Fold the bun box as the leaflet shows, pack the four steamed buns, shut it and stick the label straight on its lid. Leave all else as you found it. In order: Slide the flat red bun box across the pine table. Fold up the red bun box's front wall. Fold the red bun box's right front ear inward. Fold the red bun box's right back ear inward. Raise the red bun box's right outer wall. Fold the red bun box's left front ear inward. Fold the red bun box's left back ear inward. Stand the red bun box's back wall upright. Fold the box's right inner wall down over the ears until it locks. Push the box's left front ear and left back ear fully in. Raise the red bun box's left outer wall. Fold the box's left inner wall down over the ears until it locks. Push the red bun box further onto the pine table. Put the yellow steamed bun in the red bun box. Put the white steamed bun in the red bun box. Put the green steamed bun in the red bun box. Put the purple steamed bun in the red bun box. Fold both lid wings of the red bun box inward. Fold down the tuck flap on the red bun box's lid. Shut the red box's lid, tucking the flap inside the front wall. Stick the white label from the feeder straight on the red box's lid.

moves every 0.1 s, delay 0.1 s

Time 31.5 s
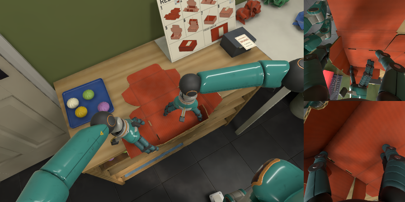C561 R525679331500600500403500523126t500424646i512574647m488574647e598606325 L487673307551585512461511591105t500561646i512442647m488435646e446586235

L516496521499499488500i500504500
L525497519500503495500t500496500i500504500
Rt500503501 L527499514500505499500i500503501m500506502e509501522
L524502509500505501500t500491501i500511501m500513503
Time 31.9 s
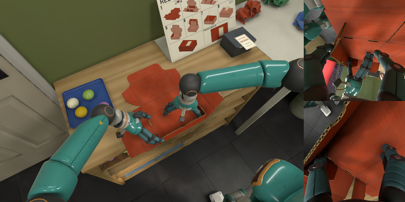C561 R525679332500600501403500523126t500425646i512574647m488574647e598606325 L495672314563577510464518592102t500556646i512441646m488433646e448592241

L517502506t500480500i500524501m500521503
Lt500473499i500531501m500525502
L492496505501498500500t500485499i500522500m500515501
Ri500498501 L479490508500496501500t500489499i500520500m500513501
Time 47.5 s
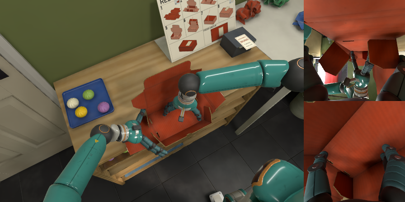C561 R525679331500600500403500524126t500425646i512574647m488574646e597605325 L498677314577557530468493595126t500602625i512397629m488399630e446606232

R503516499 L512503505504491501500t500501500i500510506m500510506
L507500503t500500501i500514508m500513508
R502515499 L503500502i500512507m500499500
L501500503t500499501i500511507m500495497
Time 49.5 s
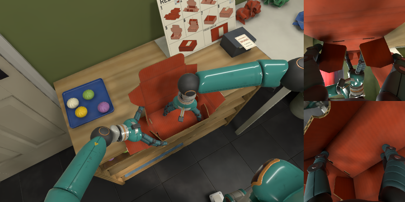C561 R525679331501600500403501524126t500427646i512574647m488574647e596605325 L495676318574555539461487591126t500594632i512420642m488415639e446607229

Lt500496503i500506503m500508504
Rt500502501 Lt500496503i500507503
Rt500501501 Lt500496503i500507503
Lt500495503i500509503m500505502
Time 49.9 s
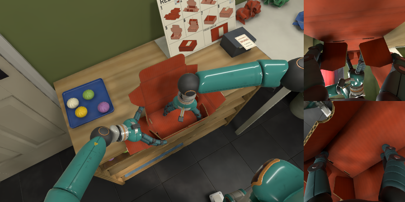C561 R525679331501600500403501524126t500426646i512574647m488574647e596605325 L495676318573555539461487591126t500592633i512422643m488419641e446607229

Rt500501500 Lt500494504i500510504
Li500511504m500505502
Lt500491506i500515506m500508504
Ri500490503m500499500 Lt500490506i500516506m500508504
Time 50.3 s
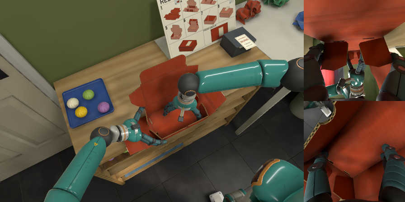C561 R524679331501600500403500524126t500426646i512573647m488574647e596605325 L495676318573555539461487591126t500590635i512424644m488422642e446607229

Rt500501500m500499500 Lt500485509i500523508m500513506
Rm500500501 Lt500485508i500525507
Rm500501500 Lt500486507i500527507m500510504
Rt500501501m500500501 L501502503t500488506i500524506m500507503
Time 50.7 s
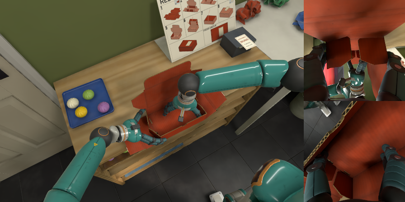C561 R524679331500600500403500524126t500426645i512573647m488574647e596605325 L495676317574556539461488591126t500581641i512428647m488430647e446606229

Rt500502501i500491503m500500499 Lt500493504i500520505m500503502
Lt500497502i500513503m500499500
R502505499499497497500t500502501 Lt500498501i500510503m500497499
R501498500499493497500t500502501 Lt500499501i500508503m500496499
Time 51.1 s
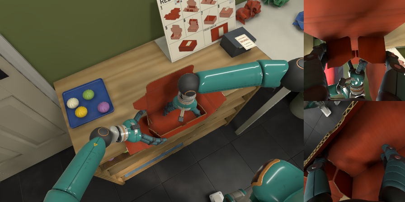C561 R525679331501600500403500524126t500426646i512574647m488574646e596605325 L495676317573556539461488591126t500580642i512428647m488429647e445606229

R500484500499492497500t500502501 Lt500499501i500505502m500499500
R499466500499495498500t500500501e496478501 Lt500499501i500502501m500502501
R500455501t500501500i500502499m500497501e500471503 Lt500499501i500499500m500502501
R504454502t500510503i500497501m500489504 L500502499501500500500t500501500i500498499m500500501
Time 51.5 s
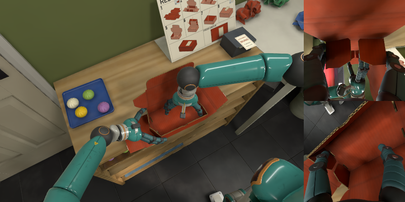C561 R524668332502600500401502516126t500427647i512565649m488574646e596601326 L495676318573556539461487591126t500583641i512426646m488427646e446606229

R512462503500498500500t500502498i500502497m500494500 Lt500501499i500498499m500499499
R522470506501496503500t500500498 Lt500500499i500498499m500499499
R532479510501493506500t500505497i500495497m500493498 Lt500499500
R539486512502491509500t500506500i500501500m500499500
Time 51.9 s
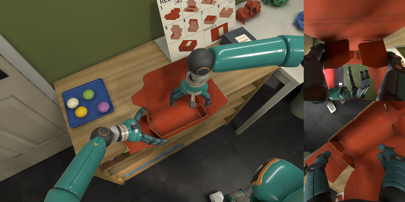C561 R533652334498600501400498510115t500433646i512565647m488565647e609590332 L495676318573555540461486591126t500587638i512422645m488422644e446607229

R542490513502489511500t500511502i500493502m500492502 Lm500503502
R542494514502489511500t500502500i500494500m500494500e564498507 Lt500489506i500503501m500503501
R541498516502489511500t500507499i500491499m500490499 Lt500483508i500509503m500508503
R541501518503489511500t500506499i500493499m500492499 Lt500476510i500516505m500516505
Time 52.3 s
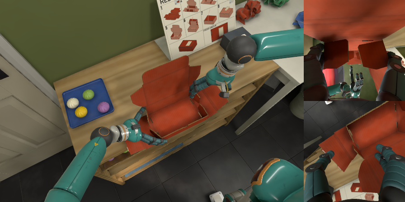C561 R548648340483598503402483495101t500440647i512558648m488558647e629589336 L495676318573555540461486591126t500584640i512422645m488422644e446607229

R541503520503489511500t500507499i500490499m500490499 Lt500474509i500522506m500522506
R541505520503488511500t500506500i500489500m500488500 Lt500482506i500521506m500517505
R538507519503488512500t500506500i500489500m500488500 Lt500488504i500515505m500511504
R533508518503488512500t500507500i500488500m500489500 Lt500493503i500511504m500507503
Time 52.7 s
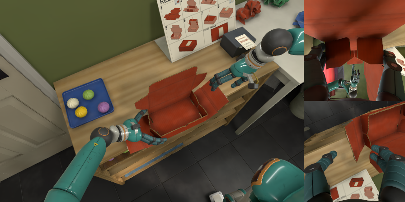C561 R566649349465594503408467477080t500449646i512547647m488545646e655592333 L495676318573555540461487591126t500575645i512426646m488428646e446607229

R525511515503487512500t500507500i500488500m500491500 Lt500496502i500508504m500504502
R516515513503487513500t500508500i500495500m500495500 Lt500497501i500507503m500503501
R509521512503488513500t500508500i500495500m500495500 Lt500498501i500506502m500502501
R505528513504488512500t500510500i500495500m500495500 Lt500498501i500505502m500501501
